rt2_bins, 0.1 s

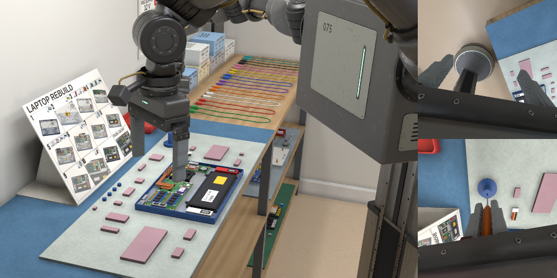R 260 -788 126, 0 0 -100, -94 35 0, 14. L 531 123 371, 0 0 -100, 34 -94 0, 110. Base. Camera 742 981 766, -31 -88 -37, -95 31 4

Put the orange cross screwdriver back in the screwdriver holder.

0 128 128 127 128 128 128 255 128 128 128 128 128 128 0 128 128 128
